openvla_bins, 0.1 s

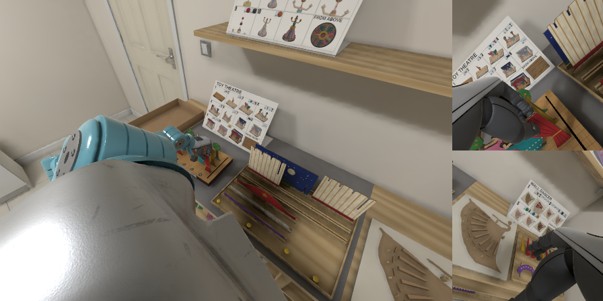R 483 428 158, 0 70 71, 87 -36 35, 96, tips 15 -12 123, 21 106 124, 4 106 125. L -93 25 811, 6 65 76, -61 63 -49, 5, tips 14 -38 125, 21 -58 125, 4 -58 125. Base. Head 60 45. Camera 1487, 0 -70 -71

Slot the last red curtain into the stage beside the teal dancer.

128 128 128 128 128 128 255 128 128 128 128 128 128 128 128 128 129 122 122 128 128 128 36 128 128 128 128 129 128 128 128 128 128 128 128 128 128
